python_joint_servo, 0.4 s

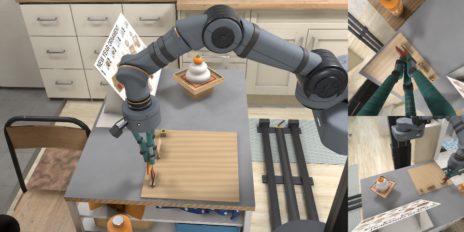R joints -40 33 54 70 -18 69 77, 627 155 101, -6 0 -100, 100 1 -6, 8. Torso joints 863. Camera 437 951 892, 11 -78 -62, -99 -10 -5
arm.servo_j([-0.695, 0.578, 0.947, 1.226, -0.321, 1.202, 1.344])
arm.gripper.move(0.008)
torso.move(0.863)

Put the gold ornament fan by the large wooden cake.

arm.servo_j([-0.659, 0.668, 0.768, 1.429, -0.326, 1.162, 1.076])
arm.gripper.move(0.000)
